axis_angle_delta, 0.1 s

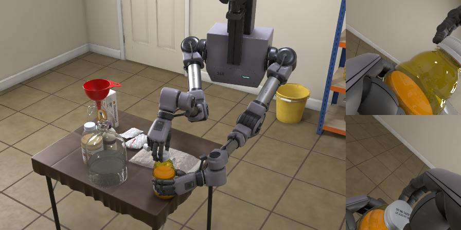R 665 -138 194, 0 1 -100, 100 -7 0, 50, tips 15 14 124, 23 80 125, 5 79 126, -11 40 66, -27 38 59. L 665 -147 83, -19 -97 -14, -98 19 0, 81, tips 16 8 124, 24 -90 127, 5 -86 128, -15 -89 122, -37 -91 108. Base. Camera 1912 368 1146, -81 -30 -50, -34 94 -1

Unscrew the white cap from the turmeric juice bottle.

right position: 0.1 0.0 -0.1; rotation: -0.99 -0.06 0.10 0.4; gripper: 5.0; thumb: 0.0 0.0 0.0; index: 0.0 0.0 0.0; middle: 0.0 0.0 0.0; ring: 0.0 0.0 0.0; little: 0.0 0.0 0.0
left position: 0.1 0.1 -0.1; rotation: -0.10 0.99 -0.07 0.2; gripper: 6.6; thumb: -0.2 -3.6 0.3; index: 0.3 1.4 0.1; middle: 0.1 2.4 -0.6; ring: 0.0 0.3 0.0; little: -1.5 0.3 -0.2
base: 0.0 0.0 0.0
